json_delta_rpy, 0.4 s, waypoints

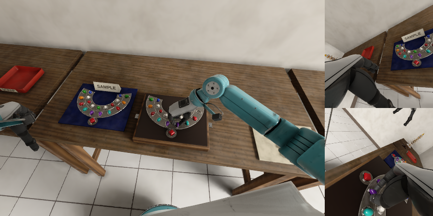R 436 -144 51, 1 1 -100, 20 98 1, 4, tips 15 32 124, 16 58 126, 7 43 72. L 412 302 199, 2 1 -100, -94 -34 -2, 96, tips 15 12 123, 21 -106 124, 4 -106 125. Base. Head -12 53. Camera 122 -15 593, 59 -13 -80, -21 -98 0

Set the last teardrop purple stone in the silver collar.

{"right": {"grip": 0.08, "thumb": {"thumb_x": -0.1, "thumb_y": -2.2, "thumb_z": 0.2}, "index": {"index_x": -0.1, "index_y": 3.4, "index_z": 0.2}, "middle": {"middle_x": 0.0, "middle_y": -0.1, "middle_z": -0.2}}, "left": {"position": {"x": 0.1, "y": -0.1, "z": 0.0}}}
